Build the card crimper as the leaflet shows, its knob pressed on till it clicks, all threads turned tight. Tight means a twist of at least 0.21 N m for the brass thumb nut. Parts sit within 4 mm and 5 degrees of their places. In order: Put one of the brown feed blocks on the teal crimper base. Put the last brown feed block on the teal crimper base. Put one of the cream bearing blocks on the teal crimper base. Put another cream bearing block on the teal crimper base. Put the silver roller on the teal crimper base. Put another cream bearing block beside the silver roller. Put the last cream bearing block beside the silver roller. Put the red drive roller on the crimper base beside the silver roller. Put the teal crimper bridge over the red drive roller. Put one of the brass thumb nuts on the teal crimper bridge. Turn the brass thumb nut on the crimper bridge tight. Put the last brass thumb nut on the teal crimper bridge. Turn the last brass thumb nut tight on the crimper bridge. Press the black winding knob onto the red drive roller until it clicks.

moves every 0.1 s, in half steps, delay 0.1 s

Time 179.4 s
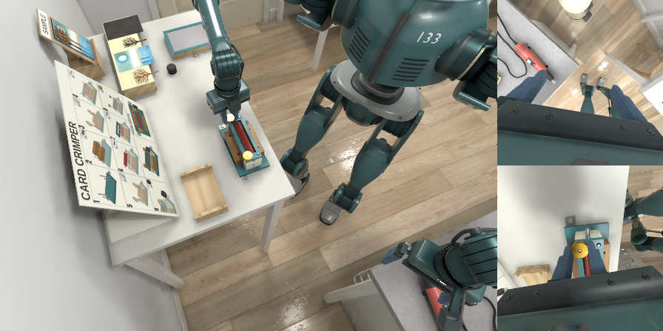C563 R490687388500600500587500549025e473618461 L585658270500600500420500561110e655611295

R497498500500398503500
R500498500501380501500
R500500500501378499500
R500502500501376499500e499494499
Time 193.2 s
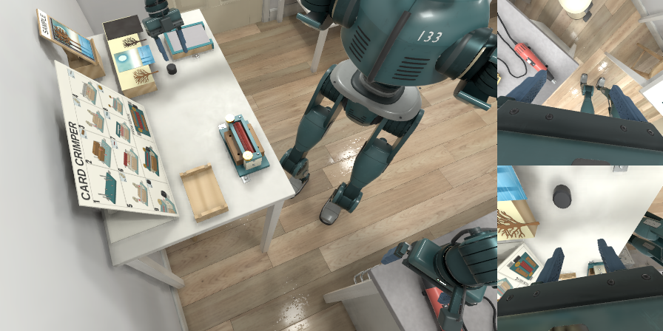C563 R442682449525589462584500555059e498619499 L585658270500600500420500561110e655612295

R475560529493504496500
R487548515
R496532507
R499514501500502500500
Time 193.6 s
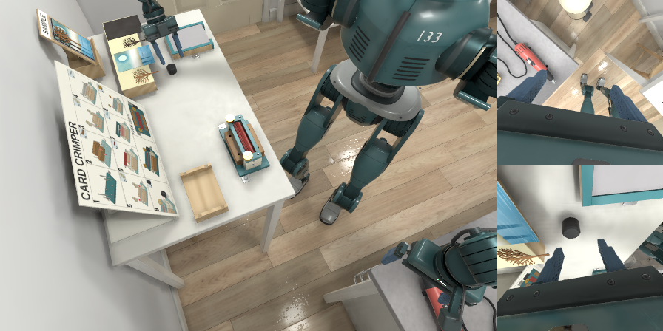C563 R437693454526587458585500553059e492619494 L585658270500600500420500561110e655612295

hold
R500500500500500500500
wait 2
R492510494500498500500
R486520488500496500500
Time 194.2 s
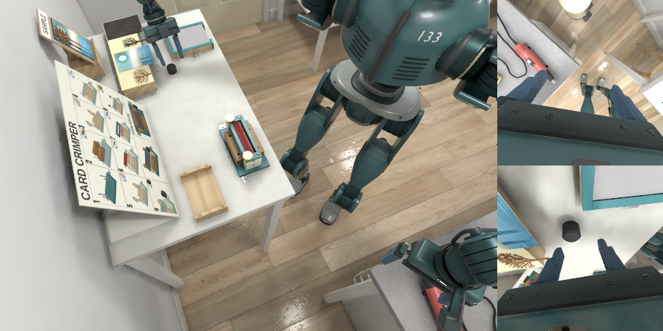C563 R437694454526587457585500552059e491619493 L585658270500600500420500561110e655612295

R487532490
R494540497501498501500
R499536501
R500524500
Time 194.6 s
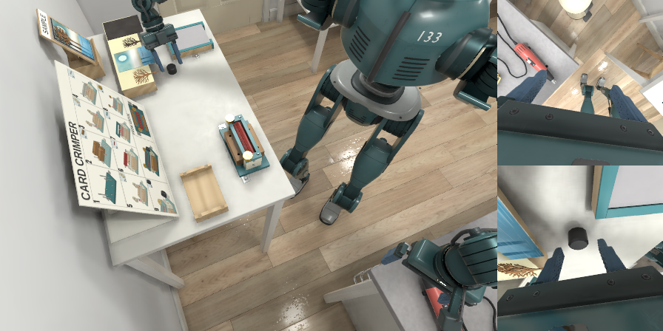C563 R435700453527587458584500554059e487619488 L585658270500600500420500561110e655612295

R500512500
hold
hold
R500502503501500499460
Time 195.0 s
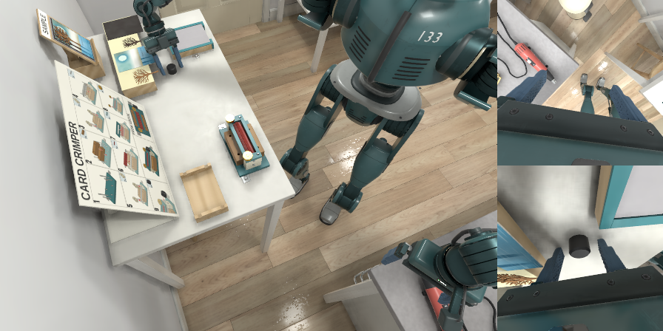C563 R435703453526587458584501554060e486620486 L585658270500600500420500561110e655612295

R500502503500500497460
R500502503499500499460
R500500500500500500460
R500498500500502500460
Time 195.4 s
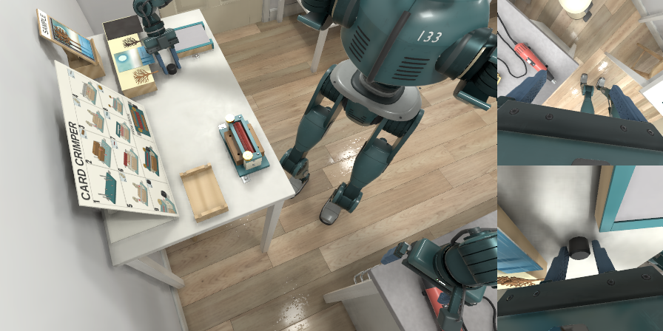C563 R435704453527587458584500555036e485620486 L585658270500600500420500561110e655612295

hold
R500500500500500500500
hold
hold
R501480499503494503500
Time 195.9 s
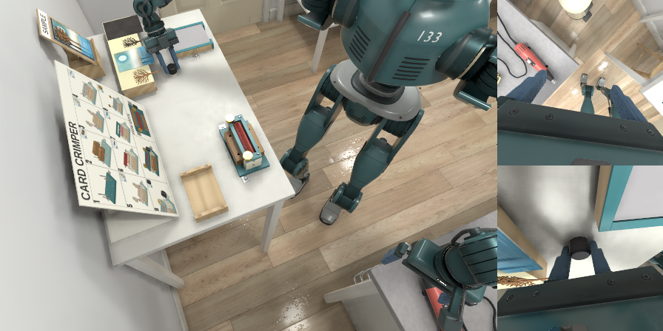C563 R435704453527587458584500554033e486620486 L585658270500600500420500561110e655612295

R506462497507484504500
R520458489513466510500
R532464478519450517500
R539476471524438524500
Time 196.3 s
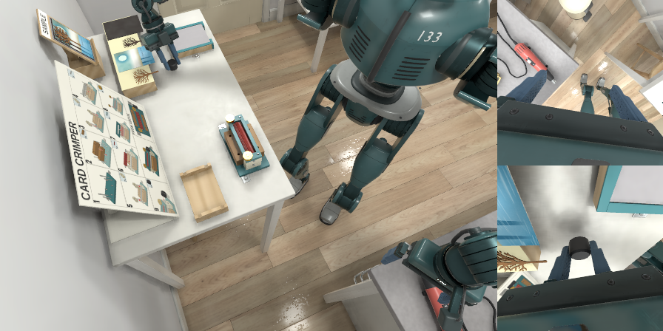C563 R438697452528591469573501568033e488619490 L585658270500600500420500561110e655612295

R542486468522432529500
R540496464518428533500e521502519
R537500464515428536500e521504519
R535500464508428537500e522504520
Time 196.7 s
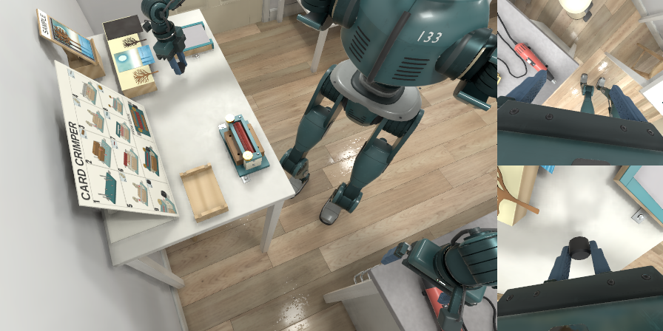C563 R446694445514599495530501595033e493618495 L585658270500600500420500561110e655612295

R532500464502428537500
R532500461498428538500
R530498460494428537500
R531498457488428537500
